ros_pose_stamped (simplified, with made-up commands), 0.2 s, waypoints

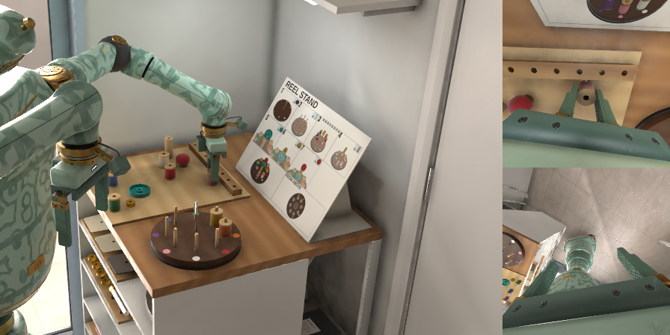R 375 -168 366, 0 0 -100, 0 -100 0, 110. L 298 627 41, 1 1 -100, 57 -82 0, 31. Base. Camera 980 -1145 1086, -27 84 -47, 94 33 5
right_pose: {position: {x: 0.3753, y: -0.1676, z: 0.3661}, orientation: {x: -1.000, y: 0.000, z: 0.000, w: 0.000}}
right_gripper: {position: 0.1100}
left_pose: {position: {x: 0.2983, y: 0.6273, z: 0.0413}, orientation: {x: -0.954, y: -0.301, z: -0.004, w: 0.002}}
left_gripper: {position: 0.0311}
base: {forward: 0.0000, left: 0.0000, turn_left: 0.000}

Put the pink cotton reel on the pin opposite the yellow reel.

right_pose: {position: {x: 0.3754, y: -0.1674, z: 0.3661}, orientation: {x: -1.000, y: 0.000, z: 0.000, w: 0.000}}
left_pose: {position: {x: 0.2982, y: 0.6275, z: 0.0406}, orientation: {x: -0.954, y: -0.301, z: -0.005, w: 0.002}}
left_gripper: {position: 0.0000}
